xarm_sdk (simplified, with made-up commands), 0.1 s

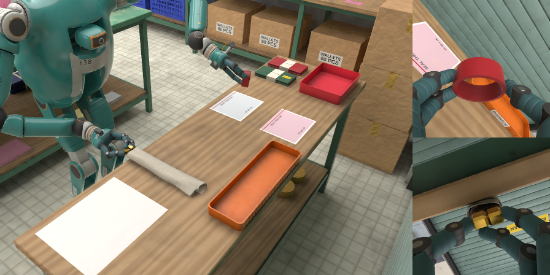R 467 -169 19, 100 4 0, -4 96 26, 16, tips 0 -16 143, 12 30 147, -12 4 141. L 693 248 215, 92 5 -39, 32 -67 67, 53, tips 0 34 145, 12 -36 146, -12 -35 146. Base. Camera 1300 -855 867, -46 66 -60, 81 59 3
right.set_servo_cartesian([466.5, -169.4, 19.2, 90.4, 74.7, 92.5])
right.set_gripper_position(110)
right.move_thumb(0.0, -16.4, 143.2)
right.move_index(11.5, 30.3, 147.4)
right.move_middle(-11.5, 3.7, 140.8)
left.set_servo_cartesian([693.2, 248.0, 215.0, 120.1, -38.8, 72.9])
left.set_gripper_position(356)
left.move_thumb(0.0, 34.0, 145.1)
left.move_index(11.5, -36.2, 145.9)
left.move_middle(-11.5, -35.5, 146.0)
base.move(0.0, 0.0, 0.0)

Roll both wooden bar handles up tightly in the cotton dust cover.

right.set_servo_cartesian([466.6, -169.3, 19.5, 90.2, 74.8, 92.3])
right.set_gripper_position(10)
right.move_thumb(0.0, -8.4, 140.2)
right.move_index(11.5, 16.3, 144.4)
right.move_middle(-11.5, 4.7, 141.8)
left.set_servo_cartesian([692.9, 248.1, 214.8, 120.1, -38.8, 72.9])
left.set_gripper_position(257)
left.move_thumb(0.0, 1.0, 134.0)
left.move_index(11.5, -9.9, 139.1)
left.move_middle(-11.5, -3.9, 135.4)
base.move(0.2, 0.0, 0.0)
